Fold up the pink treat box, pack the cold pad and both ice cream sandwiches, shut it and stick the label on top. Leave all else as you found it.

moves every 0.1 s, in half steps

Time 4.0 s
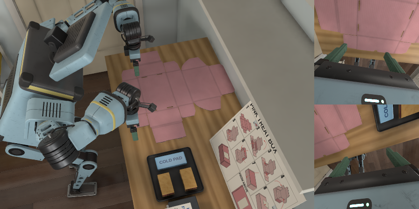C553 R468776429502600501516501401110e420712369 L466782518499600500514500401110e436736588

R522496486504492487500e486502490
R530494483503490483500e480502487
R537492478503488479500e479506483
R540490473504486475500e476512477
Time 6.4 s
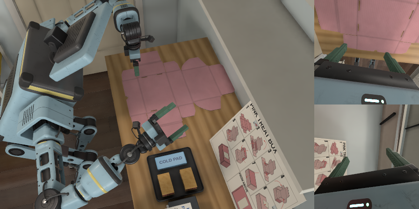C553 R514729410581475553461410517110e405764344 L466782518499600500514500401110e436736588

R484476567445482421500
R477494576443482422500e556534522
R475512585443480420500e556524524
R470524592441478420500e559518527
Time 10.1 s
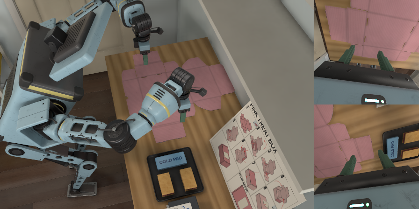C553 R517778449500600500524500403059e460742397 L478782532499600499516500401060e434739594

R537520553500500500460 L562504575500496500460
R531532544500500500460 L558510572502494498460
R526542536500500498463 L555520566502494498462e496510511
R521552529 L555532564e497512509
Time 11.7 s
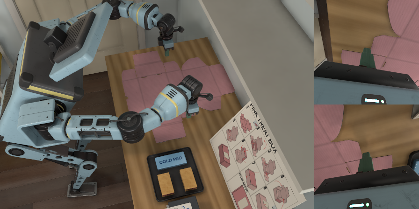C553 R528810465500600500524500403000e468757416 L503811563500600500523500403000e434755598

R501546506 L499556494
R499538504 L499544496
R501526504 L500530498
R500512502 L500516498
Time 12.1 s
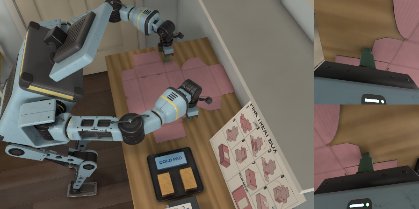C553 R528816465500600500524500403000e468761417 L503819562500600500523500403000e435760598

R500510502
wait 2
R499506506 L501504494
R498502510 L502500490
R496502515 L504500485498500500500
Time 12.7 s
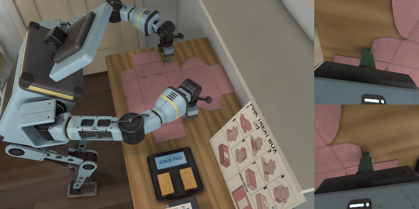C553 R528816466501600500524500403000e468761417 L503819561500600500523500403000e435760598

R496502515 L504500489
L503500491
hold
hold
R498492510 L501490492
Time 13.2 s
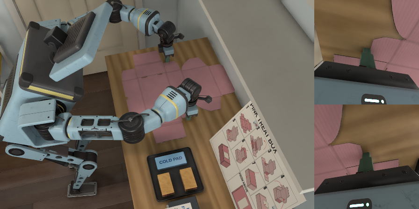C553 R528816466501600499524499403000e468761418 L503819560500600501524501403000e435760597

R498482510 L501480492
R498468512 L502468490
R497462517 L503462483
R493458523 L505458477
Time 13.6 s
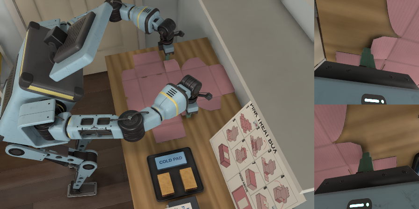C553 R528811467500600499524499403000e468758419 L503814560500600501524501403000e436757597

R493456531504500501500 L507456469e507476483
R490460540512500502500 L508458462490500498500e504476487
R489466544521500505500 L511466456479502495500e499488496
R488478551525498506500 L512476449473502494500e500502500
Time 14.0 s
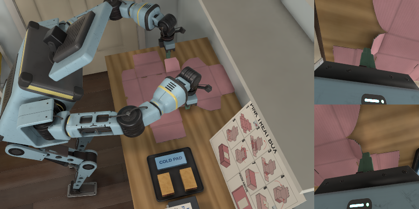C553 R526801474499600507523507403000e468754421 L505804553502600494524494403000e437753594

R487488557528498508500 L514486447473500494500e502516500
R485500561528500508500 L513498441473500494500e506522497
R487504559527500506500 L515508439473500494500e504524497
R485514561527500506500 L515522437473500494500e505526495
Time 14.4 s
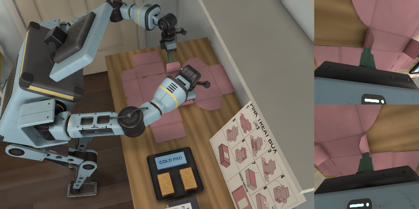C553 R523799485495597524523524406000e468757422 L507801543506597477523476406000e438756594

R487528557523500507500 L515530441477500493500e507528493
R489538548515500504500 L513538451485502496500e510530486
R491546536504500501500 L509546464
R495548517496500499500 L505548483504500499500
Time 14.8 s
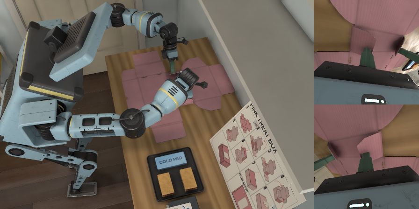C553 R520806496491593537522538410000e468763425 L510809531508593463522462410000e440762591

R498546502493500497500 L502546498508498501500
R502528498496500499500 L501526504
hold
hold
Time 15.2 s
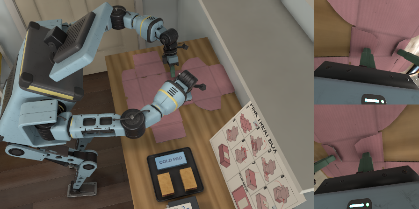C553 R520813497492594534523535409000e468766426 L510816530508594467522465409000e440764590

hold
L500502500
R501498496496500499500 L500496502502500502500
R506468485483500497500 L496466513515500504500
R510432472470500492500 L494432527530500508500
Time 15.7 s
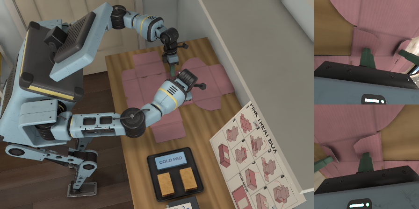C553 R520812496492595531523532408000e468763427 L510815531507595468523468408000e441762589

R512406458466500491500 L488408540536500509500
R510408444466500491500 L482408551534500509500
R498438421475500494500e494446462 L460440567525500506500
R483472401483500497500 L440474580517500503500
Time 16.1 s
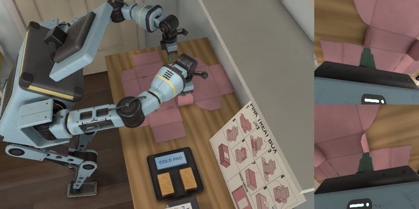C553 R522793484499600506524506403000e467750427 L505796543502600494524494403000e440749588

R475498393490500498500 L430500584510500502500
R474512395492500499500 L427512580509500503500
R474526399 L431528578e439510576
R475538403 L433540575e433518575
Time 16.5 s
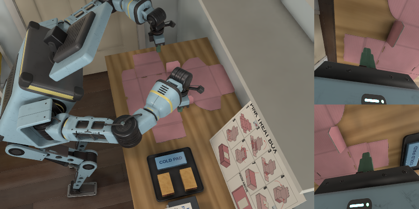C553 R516795461501600500524500403000e464749404 L490798560501600500524500403000e427749605

R475544403 L433544575e430522570
R473546405 L433546575
R476546411 L440546568
R480548422 L448548559
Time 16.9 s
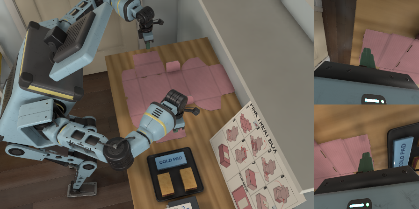C553 R511805440501600500524500403000e457755384 L476808576501600500524500403000e412755620

R486556452 L465556536
R493558481 L484558513
R496538501 L496540499
R498514510 L503514491
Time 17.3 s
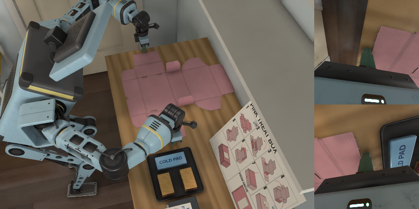C553 R509816434500600500524500403000e454760379 L471818581500600500524500403000e406760623

R496502515 L504502485
R496502515 L504502487
L503502491
hold
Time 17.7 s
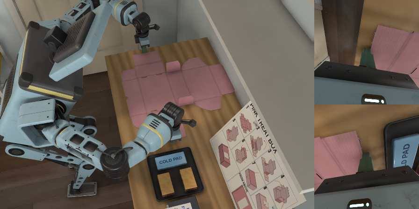C553 R508816436501600500524500403000e455760380 L471818579500600500524500403000e408760622

hold
R499492506e500488502 L503492493
R499480508 L503480493
R498468512 L502466490
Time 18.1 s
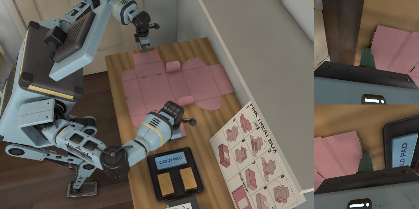C553 R508813436500600499524499403000e455758380 L471816579500600501524501403000e408759622

R497460517 L504460485
R496452525 L506454477e511474492
R493448533 L509450466
R491450546 L511450456
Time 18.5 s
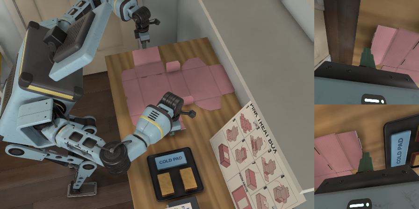C553 R507803440500600499524499403000e456754382 L473805575500600501524501403000e410754620

R491458546 L511458456
R498474514 L504474487
R502488475 L488488524
R473496458 L455496525
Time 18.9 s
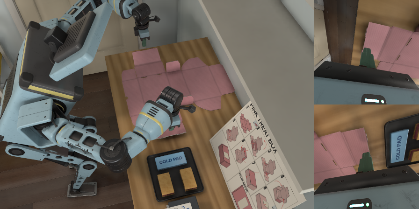C553 R506798440500600500524500403000e456752383 L471800574500600500524500403000e411752620

R437502459 L426504505
R414512481e459504444 L415512477
R406520505e469502458 L420520452e474500512
R415526527500500500500e487504484 L438528437
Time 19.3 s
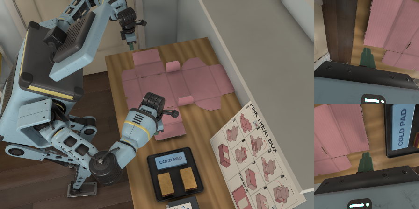C553 R489800437501600500524500403000e449753372 L456803569501600500524500403000e402753625

R432530545e505506503 L461532429
R457538561 L490538425
R478544568 L511544429
R490552552 L517552451
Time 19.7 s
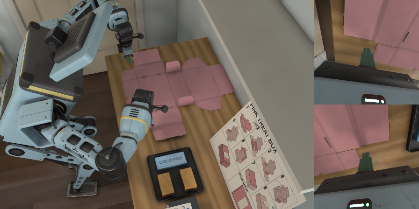C553 R479810450500600500524500403000e453755377 L452812552500600500524500403000e411754620

R494554529 L510554472
R497536517 L503534483
R498514512 L504512487
R498502510 L504504489
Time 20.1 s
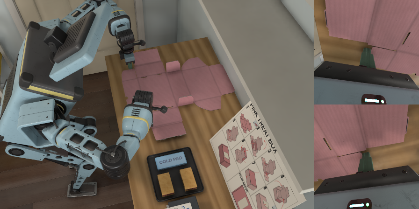C553 R478816454500600500524500403000e455758380 L453818549500600500524500403000e416758617

R498500510 L502504490
R499500506 L503504491
hold
hold
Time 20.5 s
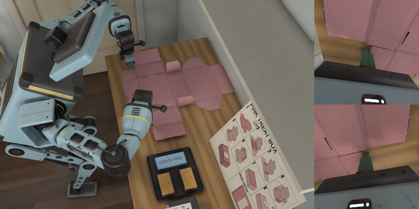C553 R478816455500600499524499403000e456758381 L453818549500600501524501403000e417758616

R501492504 L503494493
R499480506 L503484491
R498468510e501478504 L502470490e501478496
R496462515 L504462485
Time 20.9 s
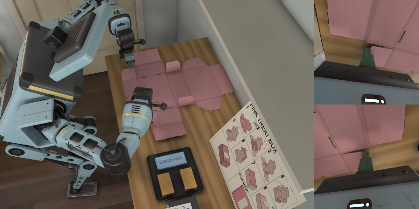C553 R478811455500600499524499403000e456756382 L454814548499600501524501403000e417755616

R495458523 L505458479
R494458529504500501500 L508458472
R492462538512500502500 L509460464490502498500
R491470544521500505500 L512466458479502495500
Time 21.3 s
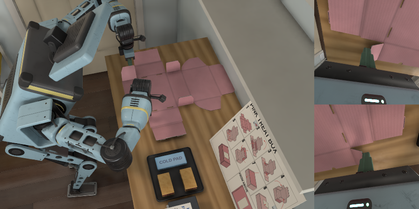C553 R476802461499600504524504403000e457752384 L455805542501600497523497403000e420751613

R490478550527500506500 L513476451472500492500
R488488554530500508500 L514486447470500492500
R487500559528498508500e505514505 L513494443471500494500
R486510563527498506500e507520509 L515504441473500494500
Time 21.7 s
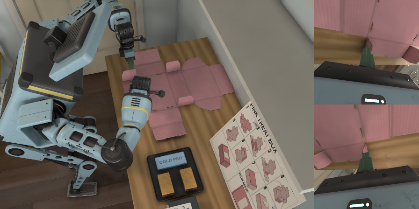C553 R474798471495598522523522405000e457753385 L457802532505598478523478405000e420753613

R486526563525500506500e508530511 L517516441475500494500e514518496
R485534559523500506500e510536513 L516526445477500494500
R487538547515500504500e511530519 L513538453
R491546536e512522522 L509546464
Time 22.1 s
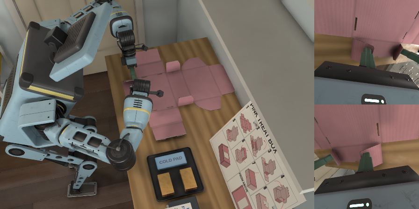C553 R471806484491593536522537410000e460760388 L460809519509593464522463410000e424758611

R497548519498500498500 L505548483502500500500
R500544502493500497500 L502546498506500501500
R499528496 L498528502
L498510502
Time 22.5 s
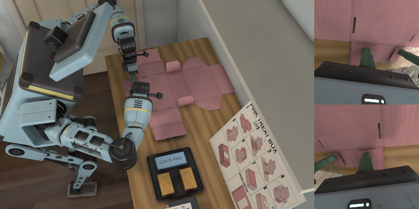C553 R471813485493594534523535409000e461763391 L461815518508594466522465409000e427761608

hold
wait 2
R499498496496500501500 L499498504504500501500
R504468485483500497500 L494468515517500505500
R508432472470500492500 L492434528530500508500
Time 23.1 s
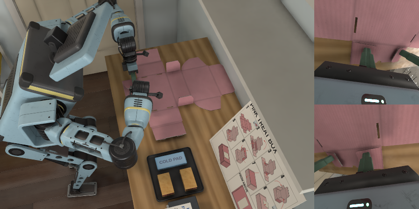C553 R471811484493595529523530407000e462760392 L460813520507596471523470407000e427759607

R512406458464500491500e507458517 L488410542534500509500e509422478
R515408455467506493540e495422521 L483408547534506509500e502450490
R530438483475532498540e497420533 L470440529525530504500e498456490
R546470521486560498540e506454550 L454480505514556500528e499470494
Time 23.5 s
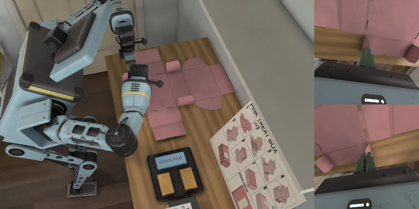C553 R475793477499600508514508401013e462745397 L457796527501600493514493401000e428747604

R550492537492572501540e513482559 L448498492508570499500e501490496
R551494541494574499540e511484559 L450500490506572499500e503498495
R550496537494574499540e509486559 L452502491506570499500
R550502537496572499540e507488560 L454504493506570499500
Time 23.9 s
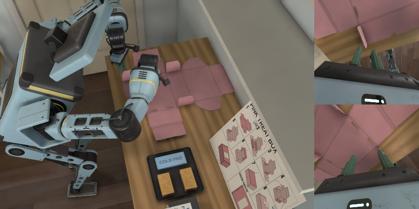C553 R486792485500600502460502408071e464742410 L446796526500600497462498407028e429745603

R561516539498574498537e507500560 L458512492506570499500
R573530541501574496500 L462520492506570497500
R579544542503574493500 L470534492505570495500
R579550540503572493500 L479544493505568493500
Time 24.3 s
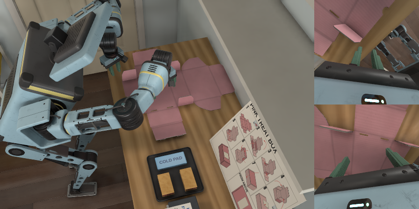C553 R501798494502600501417502444108e466744424 L437801524502600501420502440028e431748601

R568546534503560493500 L487544496505558493500e511520494
R552536524501546496500 L491534497503546495500
R528518512502526498500 L496518499502526498500
R511506504 L498506498
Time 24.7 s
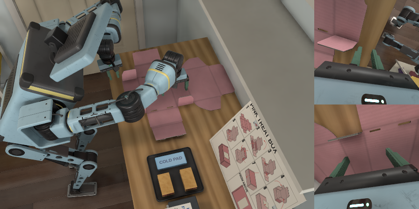C553 R512805499504600501403504476108e466750435 L435808523506600501405507470028e433752600

hold
hold
R500528500 L504508499
R500552498 L508514499
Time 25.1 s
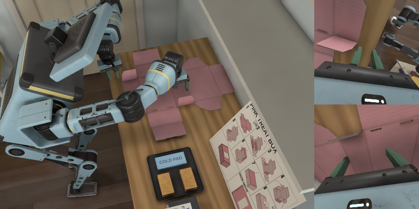C553 R512807500504600502403505476108e467751435 L435809523507600501405507470028e433753600

R499556496 L510514500
R500542498 L512512502
R500530500 L513508504
R500532500 L515504504
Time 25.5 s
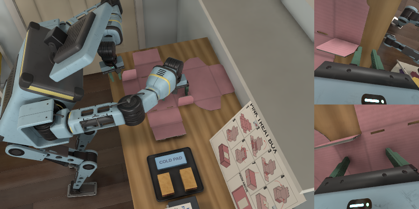C553 R512815499504600502403504476107e467755435 L438811523507600501405507470028e433755600

R500532500 L517496503501498494500
L517488503502498490500
L521478505505500483500
L527472506507500477500
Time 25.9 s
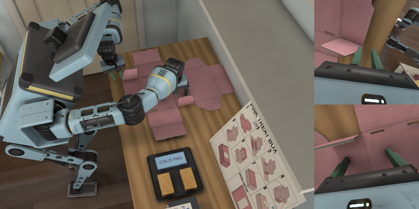C553 R512815499501600502403502476107e467756436 L440809524513599503406514470027e433753600

L536470509508500470500
R500530502 L544470509507498469500
L552474510503490467500e496474499
L558480511499484468500
